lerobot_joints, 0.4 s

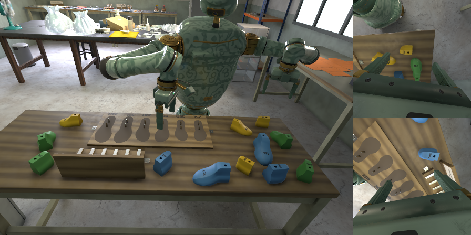R joints 87 68 -58 112 -143 138 118, 470 -365 189, 0 -1 -100, 77 -64 1, 110. L joints 97 52 -70 126 144 -132 85, 427 210 184, 0 0 -100, 60 80 0, 110. Torso joints 208. Base. Camera 1017 -551 590, -76 31 -57, 35 94 5
{"right_j1.pos": 87.5, "right_j2.pos": 68.5, "right_j3.pos": -57.6, "right_j4.pos": 111.8, "right_j5.pos": -143.0, "right_j6.pos": 138.4, "right_j7.pos": 118.2, "right_grip.pos": 100, "left_j1.pos": 97.4, "left_j2.pos": 51.6, "left_j3.pos": -70.0, "left_j4.pos": 125.8, "left_j5.pos": 143.5, "left_j6.pos": -131.9, "left_j7.pos": 85.3, "left_grip.pos": 100, "t1.pos": 207.9, "forward.pos": 0.0, "left.pos": 0.0, "turn_left.pos": 0.0}

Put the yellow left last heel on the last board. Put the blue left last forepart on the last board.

{"right_j1.pos": 97.8, "right_j2.pos": 49.0, "right_j3.pos": -69.8, "right_j4.pos": 109.1, "right_j5.pos": -139.8, "right_j6.pos": 134.8, "right_j7.pos": 104.2, "right_grip.pos": 100, "left_j1.pos": 83.3, "left_j2.pos": 48.2, "left_j3.pos": -62.3, "left_j4.pos": 125.9, "left_j5.pos": 136.9, "left_j6.pos": -137.2, "left_j7.pos": 55.9, "left_grip.pos": 68, "t1.pos": 208.1, "forward.pos": 0.0, "left.pos": 0.0, "turn_left.pos": 0.0}
